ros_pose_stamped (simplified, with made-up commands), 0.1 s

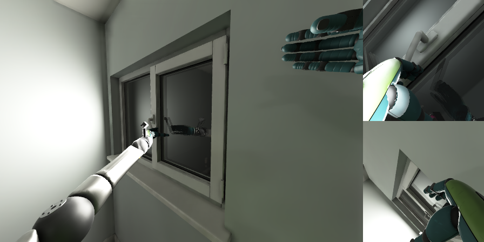R 308 -215 1631, 52 85 11, 79 -53 31, 96, tips 15 -12 123, 21 106 124, 4 106 125, -13 107 122, -28 104 102. L 909 35 1385, 63 -78 0, -76 -61 -19, 96, tips 15 12 123, 21 -106 124, 5 -106 125, -6 -100 123, -29 -92 108. Camera 138 -12 1518, 99 -10 -8, -10 -99 0
right_pose: {position: {x: 0.3080, y: -0.2149, z: 1.6306}, orientation: {x: -0.524, y: -0.415, z: -0.699, w: 0.254}}
right_gripper: {position: 0.0960}
right_thumb: {thumb_x: 0.0149, thumb_y: -0.0120, thumb_z: 0.1231}
right_index: {index_x: 0.0211, index_y: 0.1056, index_z: 0.1242}
right_middle: {middle_x: 0.0039, middle_y: 0.1063, middle_z: 0.1253}
right_ring: {ring_x: -0.0126, ring_y: 0.1067, ring_z: 0.1216}
right_little: {little_x: -0.0281, little_y: 0.1044, little_z: 0.1022}
left_pose: {position: {x: 0.9090, y: 0.0348, z: 1.3848}, orientation: {x: 0.606, y: -0.366, z: 0.664, w: 0.241}}
left_gripper: {position: 0.0960}
left_thumb: {thumb_x: 0.0150, thumb_y: 0.0124, thumb_z: 0.1229}
left_index: {index_x: 0.0211, index_y: -0.1057, index_z: 0.1242}
left_middle: {middle_x: 0.0051, middle_y: -0.1064, middle_z: 0.1252}
left_ring: {ring_x: -0.0056, ring_y: -0.1001, ring_z: 0.1231}
left_little: {little_x: -0.0291, little_y: -0.0924, little_z: 0.1084}

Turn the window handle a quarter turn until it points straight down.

right_pose: {position: {x: 0.3080, y: -0.2159, z: 1.6305}, orientation: {x: -0.525, y: -0.415, z: -0.698, w: 0.255}}
left_pose: {position: {x: 0.9195, y: 0.0651, z: 1.3708}, orientation: {x: 0.621, y: -0.340, z: 0.659, w: 0.253}}
left_thumb: {thumb_x: 0.0150, thumb_y: 0.0119, thumb_z: 0.1231}
left_middle: {middle_x: 0.0031, middle_y: -0.1066, middle_z: 0.1251}
left_ring: {ring_x: -0.0126, ring_y: -0.1091, ring_z: 0.1211}
left_little: {little_x: -0.0411, little_y: -0.1084, little_z: 0.0994}
